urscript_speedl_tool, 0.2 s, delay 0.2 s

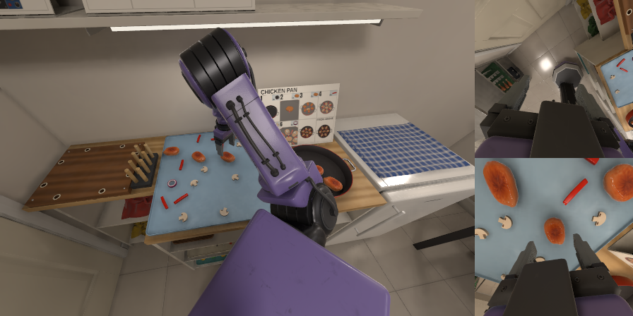R -51 526 526, 0 100 0, 59 0 81, 75. L -545 207 -80, 0 100 0, 58 0 81, 94. Base. Head -54 49. Camera 612, 0 75 66, 100 0 0

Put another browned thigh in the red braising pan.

speedl(in_tool([-0.004, 0.003, 0.056, 0.00, 0.00, 0.07]), a=5) # right
rq_move(50) # right
speedl(in_tool([0.000, 0.000, 0.000, 0.00, 0.00, 0.00]), a=5) # left
rq_move(0) # left
set_base([0.000, 0.000, 0.00])
set_head([0.00, 0.00])
